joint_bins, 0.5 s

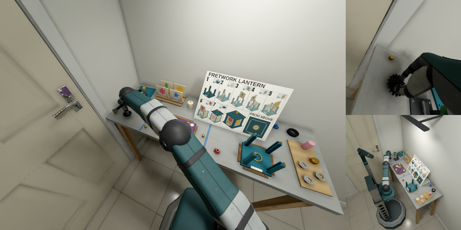R joints -65 58 47 37 0, 370 710 36, 0 0 -100, 42 91 0, 6, tips 15 31 124, 15 61 125, 7 44 67. Torso joints 473. Base. Head 25 49. Camera 11 206 622, 59 28 -76, 42 -91 0

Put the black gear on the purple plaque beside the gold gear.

141 59 223 103 128 0 129 130 127 129 127 127 128 129 126 128 128 128 128 128 128
